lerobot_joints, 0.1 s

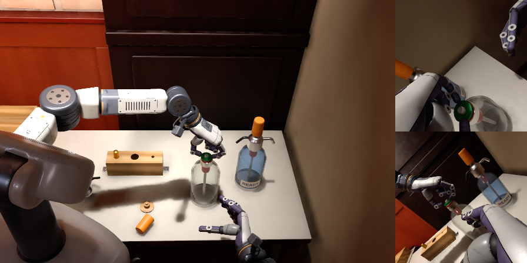R joints 46 79 -84 122 -113 -19 -101, 450 -168 950, 9 98 -17, 100 -9 0, 96, tips 15 -12 123, 21 106 124, 4 106 125, -13 107 122, -28 104 102. L joints 93 12 -99 65 111 -52 -25, 625 -63 965, -4 3 -100, -31 95 4, 17, tips 17 -24 107, 17 -68 108, 6 -45 63, -10 -43 56, -22 -42 51. Torso joints 676. Base. Camera -170 -382 1884, 66 30 -69, 44 -90 4
{"right_j1.pos": 45.7, "right_j2.pos": 79.1, "right_j3.pos": -83.9, "right_j4.pos": 122.1, "right_j5.pos": -112.8, "right_j6.pos": -18.6, "right_j7.pos": -101.5, "right_grip.pos": 100, "right_thumb_x.pos": 15.0, "right_thumb_y.pos": -12.0, "right_thumb_z.pos": 123.1, "right_index_x.pos": 21.1, "right_index_y.pos": 105.7, "right_index_z.pos": 124.2, "right_middle_x.pos": 4.0, "right_middle_y.pos": 106.3, "right_middle_z.pos": 125.3, "right_ring_x.pos": -12.5, "right_ring_y.pos": 106.7, "right_ring_z.pos": 121.6, "right_little_x.pos": -28.1, "right_little_y.pos": 104.4, "right_little_z.pos": 102.2, "left_j1.pos": 93.3, "left_j2.pos": 12.1, "left_j3.pos": -98.5, "left_j4.pos": 65.4, "left_j5.pos": 111.5, "left_j6.pos": -52.5, "left_j7.pos": -24.6, "left_grip.pos": 18, "left_thumb_x.pos": 17.1, "left_thumb_y.pos": -24.0, "left_thumb_z.pos": 107.1, "left_index_x.pos": 17.5, "left_index_y.pos": -67.6, "left_index_z.pos": 107.9, "left_middle_x.pos": 6.5, "left_middle_y.pos": -45.3, "left_middle_z.pos": 62.7, "left_ring_x.pos": -10.5, "left_ring_y.pos": -43.1, "left_ring_z.pos": 55.7, "left_little_x.pos": -21.9, "left_little_y.pos": -41.5, "left_little_z.pos": 50.8, "t1.pos": 676.0, "forward.pos": 0.0, "left.pos": 0.0, "turn_left.pos": 0.0}

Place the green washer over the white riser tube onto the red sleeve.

{"right_j1.pos": 45.7, "right_j2.pos": 79.1, "right_j3.pos": -83.9, "right_j4.pos": 122.1, "right_j5.pos": -112.8, "right_j6.pos": -18.6, "right_j7.pos": -101.5, "right_grip.pos": 100, "right_thumb_x.pos": 14.9, "right_thumb_y.pos": -12.0, "right_thumb_z.pos": 123.1, "right_index_x.pos": 21.1, "right_index_y.pos": 105.6, "right_index_z.pos": 124.2, "right_middle_x.pos": 3.9, "right_middle_y.pos": 106.3, "right_middle_z.pos": 125.3, "right_ring_x.pos": -12.6, "right_ring_y.pos": 106.7, "right_ring_z.pos": 121.6, "right_little_x.pos": -28.1, "right_little_y.pos": 104.3, "right_little_z.pos": 102.2, "left_j1.pos": 93.4, "left_j2.pos": 12.1, "left_j3.pos": -98.5, "left_j4.pos": 65.5, "left_j5.pos": 111.5, "left_j6.pos": -52.5, "left_j7.pos": -24.6, "left_grip.pos": 20, "left_thumb_x.pos": 17.1, "left_thumb_y.pos": -22.0, "left_thumb_z.pos": 107.1, "left_index_x.pos": 17.4, "left_index_y.pos": -69.6, "left_index_z.pos": 107.9, "left_middle_x.pos": 6.5, "left_middle_y.pos": -44.6, "left_middle_z.pos": 63.3, "left_ring_x.pos": -10.7, "left_ring_y.pos": -43.5, "left_ring_z.pos": 55.5, "left_little_x.pos": -21.5, "left_little_y.pos": -41.5, "left_little_z.pos": 50.7, "t1.pos": 675.9, "forward.pos": 0.0, "left.pos": 0.0, "turn_left.pos": 0.0}
